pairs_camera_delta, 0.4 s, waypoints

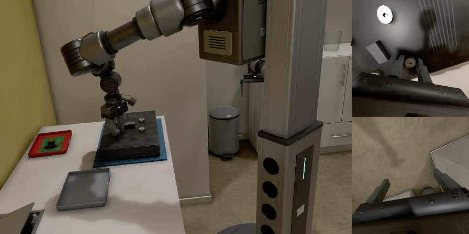R 423 -124 1906, 6 93 37, -99 1 13, 110. L -240 57 1434, 6 93 37, -53 34 -78, 32. Base. Camera 645, -6 -93 -37

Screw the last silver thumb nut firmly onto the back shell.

R: position x=+0 y=+0 z=+0 | L: position x=+0 y=+0 z=+0 rotation rx=+1.4 ry=+20.6 rz=+8.2 grip=-18 | base forward=+0 left=+0 turn_left=+0.0
